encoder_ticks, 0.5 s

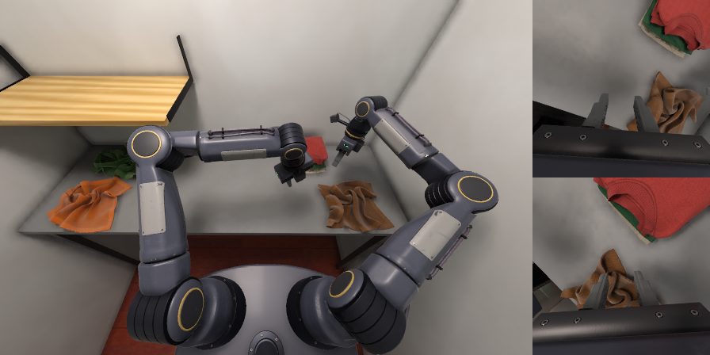R joints 43 57 80 72 -64 99 -28, 539 -286 948, -5 16 -99, 80 -58 -14, 37. L joints -3 59 68 93 -70 78 111, 427 -103 966, 20 -19 -96, 40 -88 25, 37. Torso joints 461. Base. Head 0 52. Camera 49 -1 1468, 61 0 -79, 0 -100 0
2540,2701,2953,2865,1315,3170,1728,37,2019,2715,2826,3109,1247,2935,3306,37,461,0,0,2048,2048,2640

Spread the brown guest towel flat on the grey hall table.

2569,2718,2967,2967,1277,3127,1562,38,1912,2768,2781,3128,1233,2879,3551,37,461,0,0,2048,2049,2639
